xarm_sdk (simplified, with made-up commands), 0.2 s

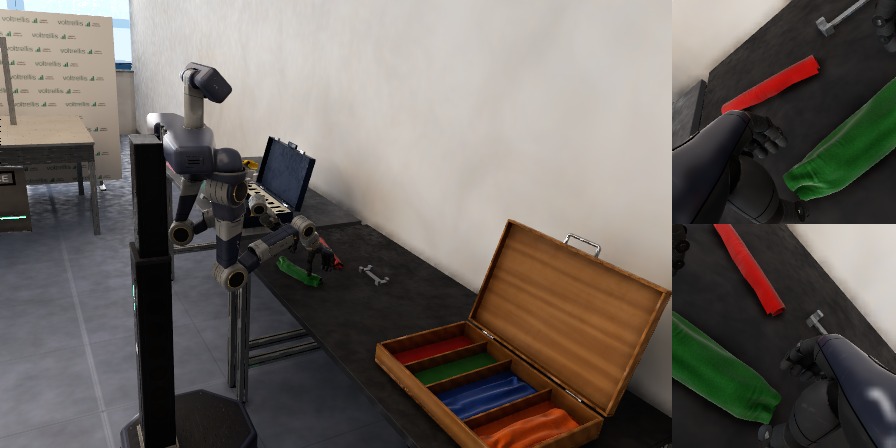R 472 -64 914, -1 2 -100, 92 39 0, 66, tips 15 6 124, 21 87 125, 4 87 125, -12 87 121, -27 90 109. L 412 129 915, 0 -2 -100, -99 -16 0, 65, tips 15 -7 124, 21 -87 125, 4 -87 125, -12 -87 121, -27 -87 109. Base. Camera -331 -1727 1799, 43 83 -35, 90 -43 8
right.set_servo_cartesian([471.9, -63.9, 914.4, 179.9, -1.1, 113.3])
right.set_gripper_position(586)
right.move_thumb(15.0, 5.9, 124.4)
right.move_index(21.0, 87.0, 124.9)
right.move_middle(3.6, 87.2, 124.9)
right.move_ring(-12.2, 87.5, 121.4)
right.move_little(-27.2, 89.9, 109.0)
left.set_servo_cartesian([411.5, 128.9, 915.1, -179.9, -1.1, -80.7])
left.set_gripper_position(579)
left.move_thumb(15.0, -6.6, 124.1)
left.move_index(20.8, -86.7, 125.1)
left.move_middle(3.8, -87.2, 125.2)
left.move_ring(-12.3, -87.4, 121.3)
left.move_little(-27.4, -87.3, 109.1)
base.move(0.0, 0.0, 0.0)

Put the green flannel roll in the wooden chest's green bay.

right.set_servo_cartesian([471.7, -63.1, 909.5, 179.8, -1.1, 113.3])
right.move_thumb(15.1, 6.0, 124.4)
right.move_index(21.0, 87.2, 124.9)
right.move_middle(3.6, 87.4, 124.9)
right.move_ring(-12.2, 87.4, 121.3)
right.move_little(-27.3, 89.9, 109.0)
left.set_servo_cartesian([410.9, 128.5, 909.6, -179.9, -1.1, -80.7])
left.set_gripper_position(581)
left.move_thumb(15.0, -6.5, 124.1)
left.move_index(20.7, -86.9, 125.1)
left.move_ring(-12.2, -87.5, 121.3)
left.move_little(-27.2, -87.3, 109.1)
base.move(0.2, -0.1, 0.0)
